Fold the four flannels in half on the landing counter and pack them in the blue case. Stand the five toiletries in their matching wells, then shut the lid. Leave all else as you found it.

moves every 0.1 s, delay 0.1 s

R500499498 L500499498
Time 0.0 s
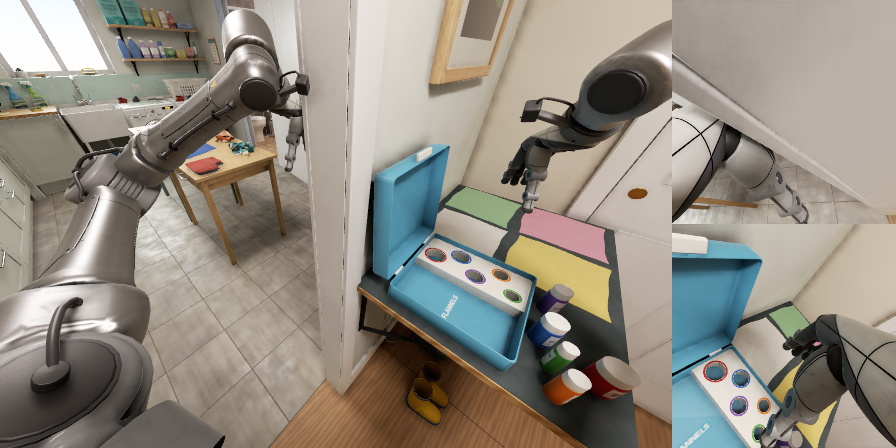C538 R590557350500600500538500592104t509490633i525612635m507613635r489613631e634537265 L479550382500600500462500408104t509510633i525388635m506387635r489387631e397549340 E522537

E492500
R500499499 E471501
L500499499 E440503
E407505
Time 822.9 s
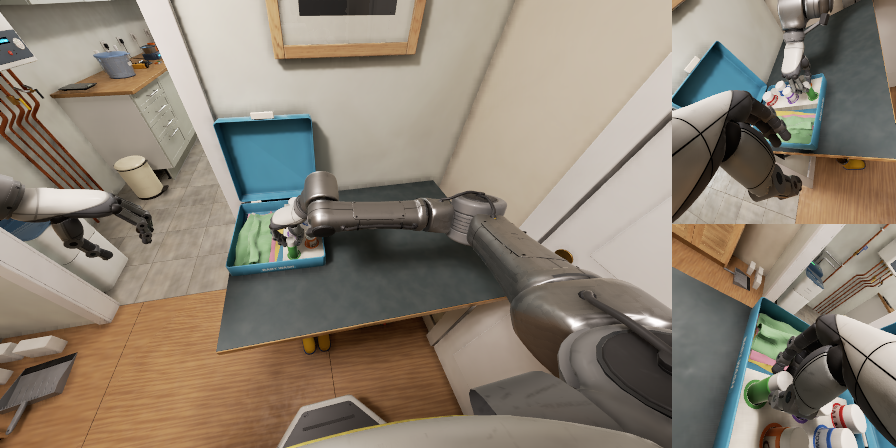C547 R463633357502599510401500517020t515529634i526564635m507567635r489546560e574587335 L393588318500600500429500429048t513481634i525417635m507417635r489417631e346524220 E488546

R502504499t498513496
R501505499t498513497
R501505499t498513497
R501504499t498513497
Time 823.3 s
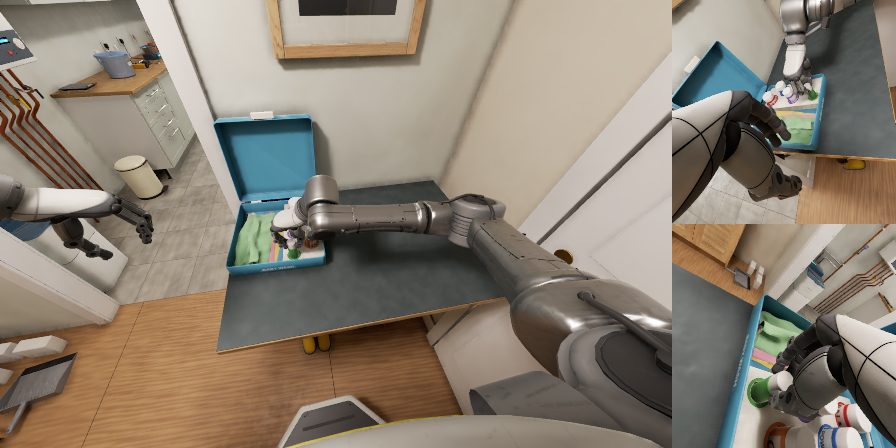C547 R463635357502599510401500517020t515529634i526564635m507567635r489546560e574589334 L393588318500600500429500429048t513481634i525417635m507417635r489417631e346524220 E488546

R501503499t498513497
R501502499t498513497
R501502499t498513497
R501502499t498513497
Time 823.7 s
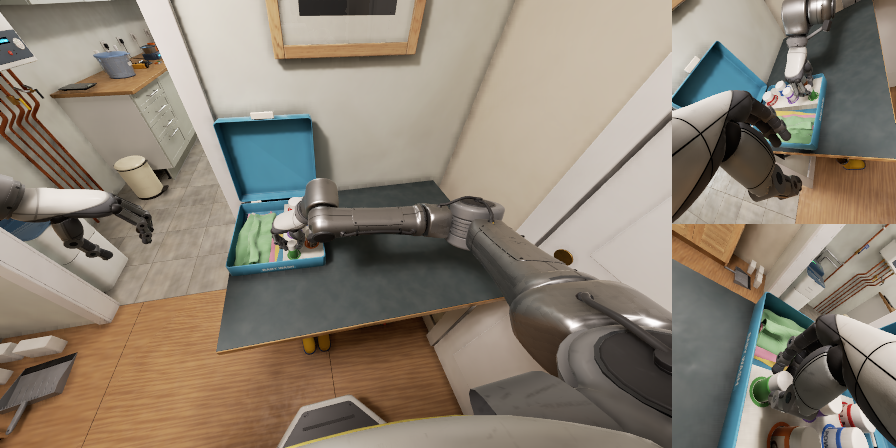C547 R463637357502599510401500517020t515529634i526564635m507567635r489546560e574590334 L393588318500600500429500429048t513481634i525417635m507417635r489417631e346524220 E488546

Rt498515496i498494498m500493497
R501499500t498517496i498493498m500492497
Rt498517496
Rt498517496
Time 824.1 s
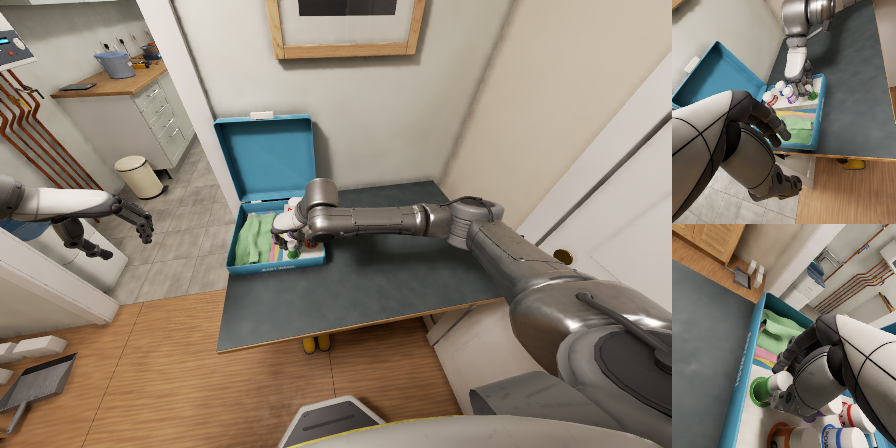C547 R463637357502599510401500517020t515529634i526565635m507567635r489546560e574590334 L393588318500600500429500429048t513481634i525417635m507417635r489417631e346524220 E488546

Rt498517496
Rt498516495
Rt498516495i499492497
Rt499508498i499496499m500496499
Rt500500501i499500500m500499500
Ri500501500m500501500
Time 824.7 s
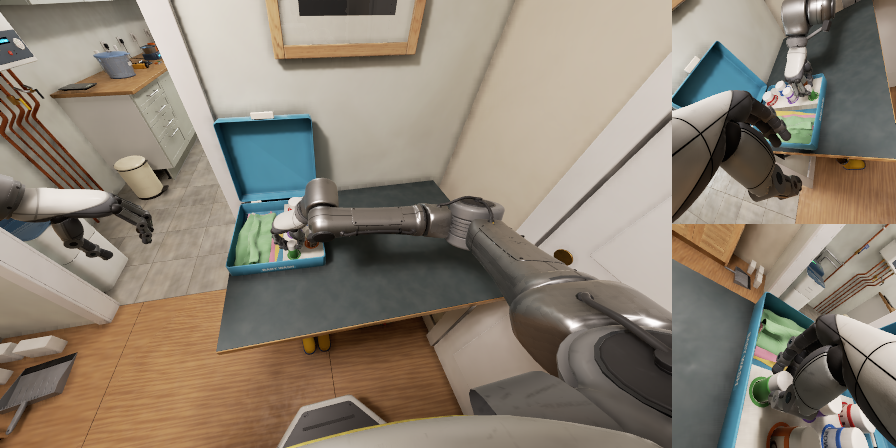C547 R463637357502599510401500517021t515529634i526565635m507567635r489546560e574590334 L393588318500600500429500429048t513481634i525417635m507417635r489417631e346524220 E488546

Rt500500499i500501500
Rt500500499i500501500m500501500
Rt500499500i500501500m500501500
Rt499496500i500506500m500506500r500500501
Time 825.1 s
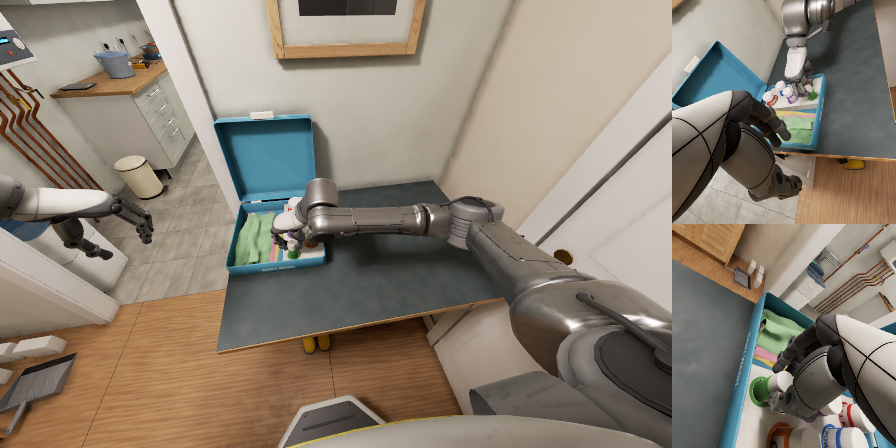C547 R463637357502599510401500517024t515527634i526566636m507569635r489546560e574590334 L393588318500600500429500429048t513481634i525417635m507417635r489417631e346524220 E488546

Rt499493500i500512500m500510500r500498505
Rt499492500i500513500m500511500r500499506
Ri500509500r500499506
Rt500499500r500499506
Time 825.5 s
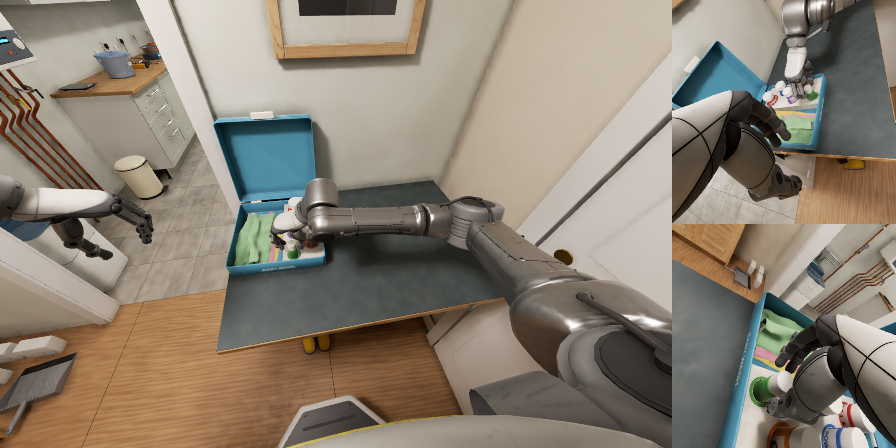C547 R463637357502599510401500517044t513520634i526579636m507580635r489545566e574590334 L393588318500600500429500429048t513481634i525417635m507417635r489417631e346524220 E488546

hold
Rr500499503
hold
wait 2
R501492499
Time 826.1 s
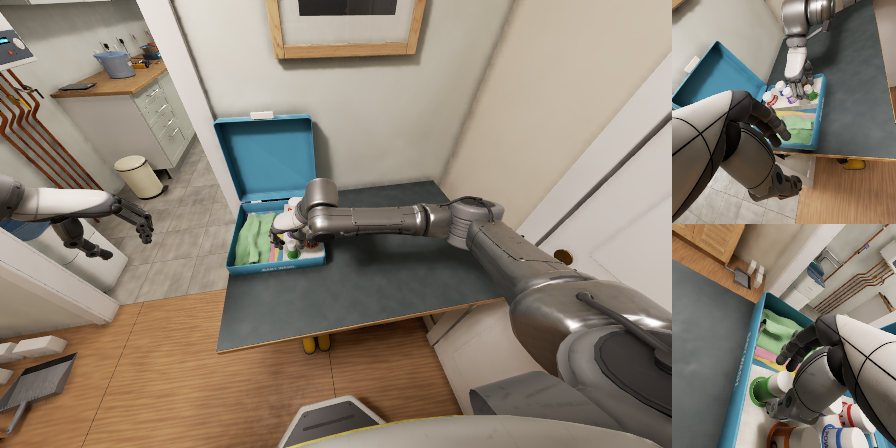C547 R463637357502599510401500517046t513520634i526581636m507581635r489543571e574590334 L393588318500600500429500429048t513481634i525417635m507417635r489417631e346524220 E488546

R501484499
R502475499
R502468499501499500500
R500461502503497500500
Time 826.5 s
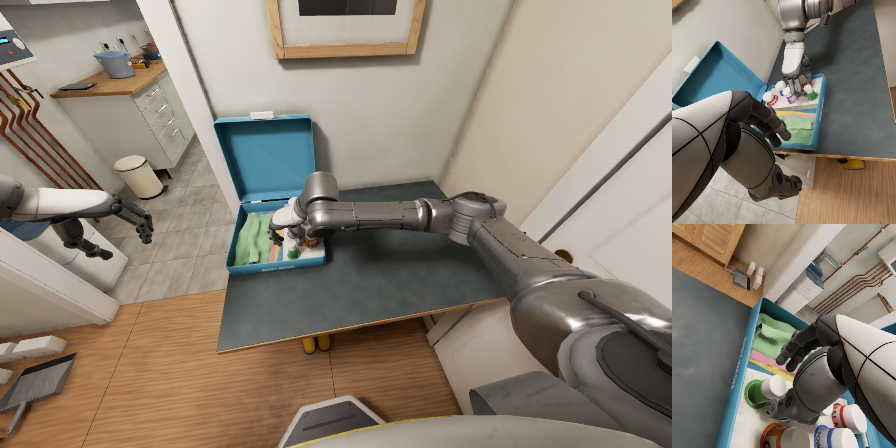C547 R463631357502599510401500517046t513520634i526581636m507581635r489543571e574587335 L393588318500600500429500429048t513481634i525417635m507417635r489417631e346524220 E488546

R498457506505496500500
R496456511506496500500
R495457516507496499500
R493458521507496499500
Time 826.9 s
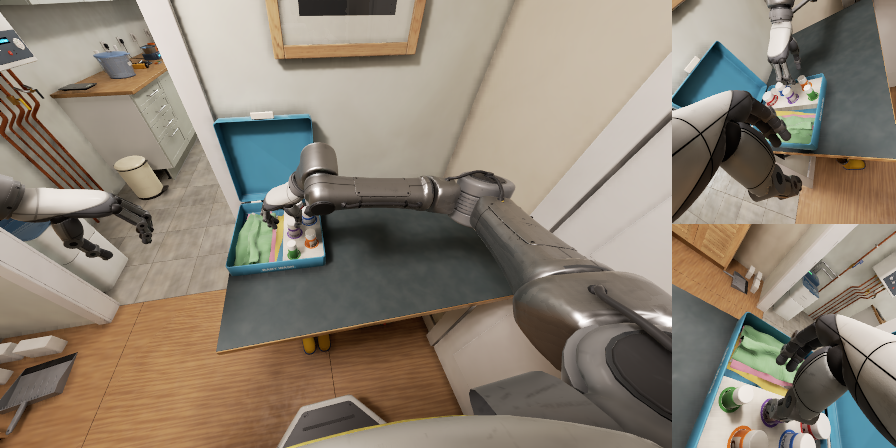C547 R462613360501599517401499512046t513520634i526581636m507581635r489543571e573575339 L393588318500600500429500429048t513481634i525417635m507417635r489417631e346524220 E488546

R492459523507496500500
R492460524507495500500
R492461524507495500500
R492462524507496500500
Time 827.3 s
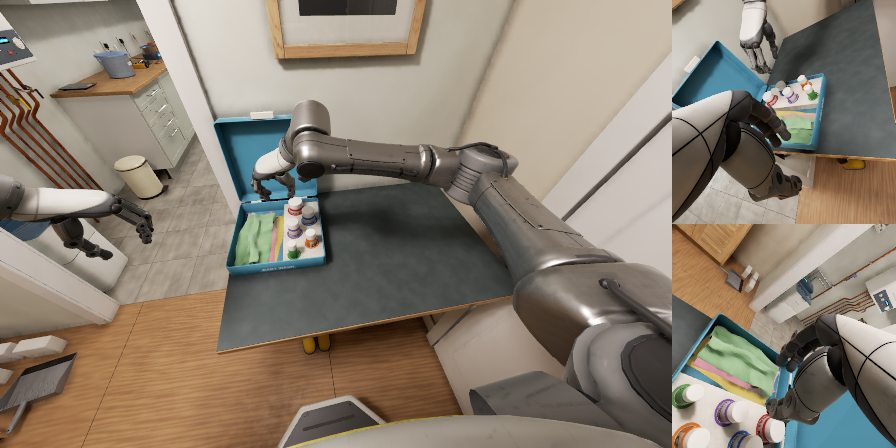C547 R458595371501596527400500505046t513520634i526581636m507581635r489543571e568562343 L393588318500600500429500429048t513481634i525417635m507417635r489417631e346524220 E488546

R492462524507496500500
R492461525507496500500
R492461526507497500500
R492462528507497501500
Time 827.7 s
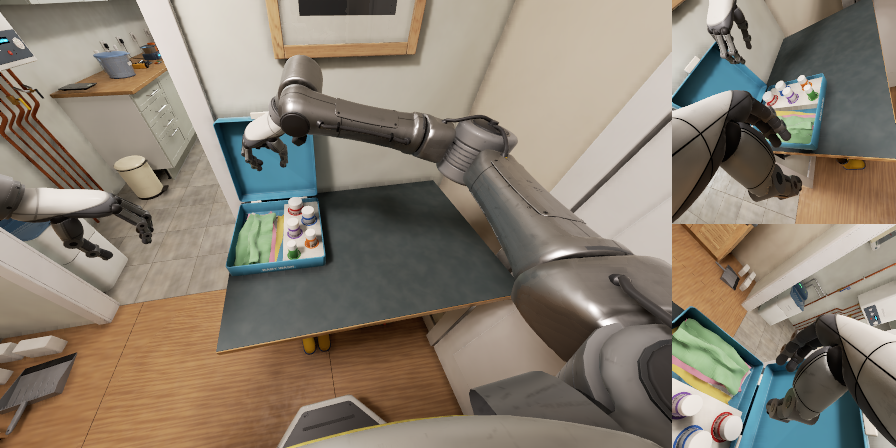C547 R454579382499593537400500498046t513520634i526581636m507581635r489543571e562551344 L393588318500600500429500429048t513481634i525417635m507417635r489417631e346524220 E488546

R491464529507497501500
R491469531508496501500
R490473532508496501500
R490480534507497501500
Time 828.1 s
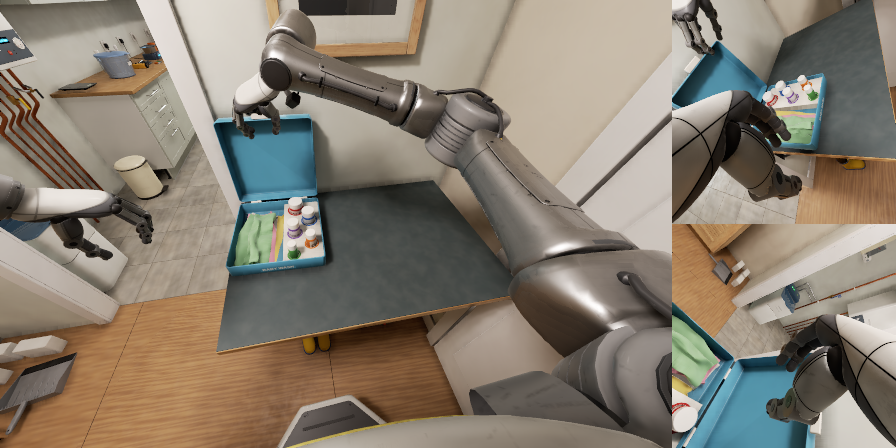C547 R449563396496589546400500493046t513520634i526581636m507581635r489543571e553543345 L393588318500600500429500429048t513481634i525417635m507417635r489417631e346524220 E488546

R490485536507497501500
R491490534506497501500e470491496
R492493531506498501500e469490496
R495496525505498500500
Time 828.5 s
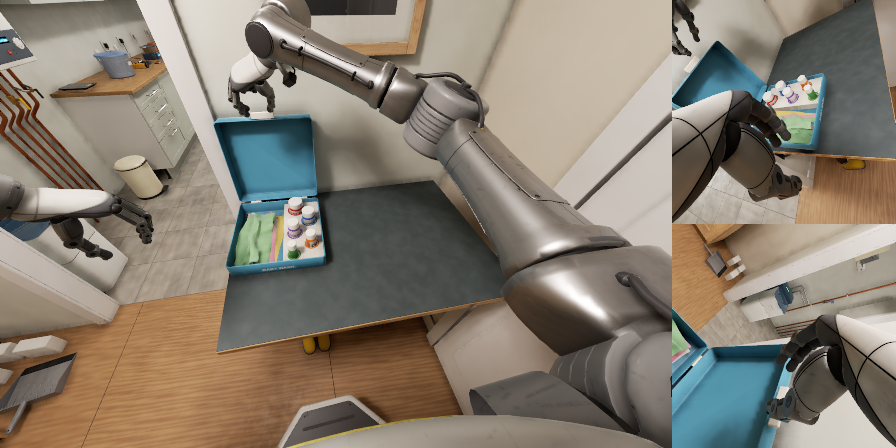C547 R444556412493585553401500487046t513520634i526581636m507581635r489543571e541537343 L394588318500600500429500429048t513481634i525417635m507417635r489417631e346524220 E488546

R497498516
R499500507502500501500
R501499501
R502499499501500500500
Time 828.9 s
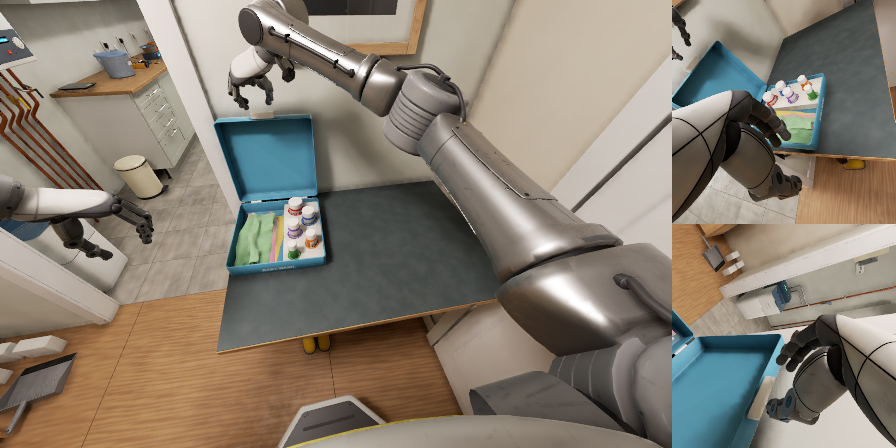C547 R442555421492582556401500486046t513520634i526581636m507581635r489543571e534535342 L394588318500600500429500429048t513481634i525417635m507417635r489417631e346524220 E488546

hold
hold
hold
hold
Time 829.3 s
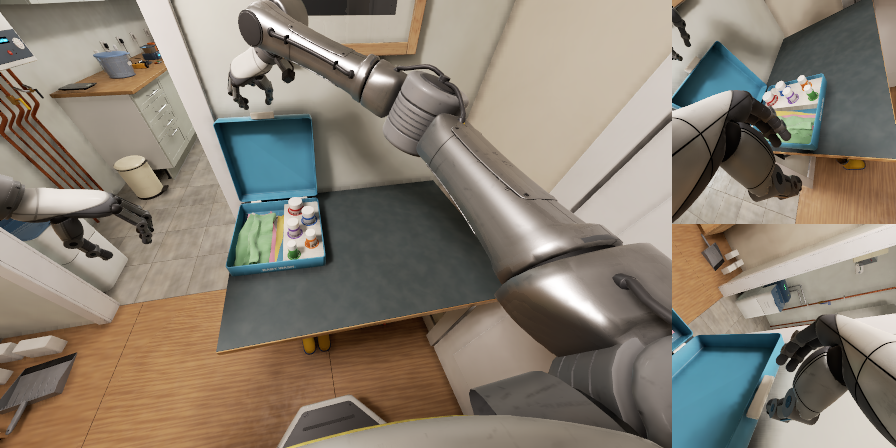C547 R441555421492582557401500485046t513520634i526581636m507581635r489543571e533535342 L394588318500600500429500429048t513481634i525417635m507417635r489417631e346524220 E488546

Rt500499500i500502500
Rt499493501i498509502m499491496
Rt497483501i495520501m498476478
Rt496476499i494524499m499468458
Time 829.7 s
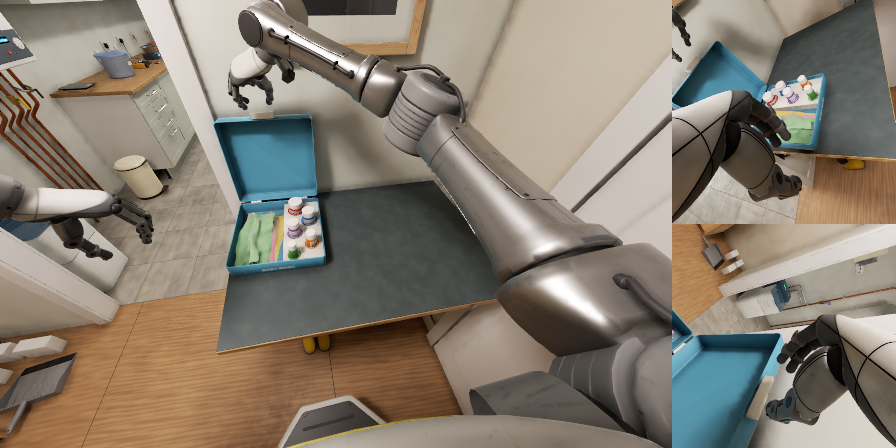C547 R441555421492582557401500485050t513515635i524589637m507575632r489543571e533535342 L394588318500600500429500429048t513481634i525417635m507417635r489417631e346524220 E488546

Rt497478498i494520497m501479454
Ri495510498m501491474
hold
Ri499500500m500500496
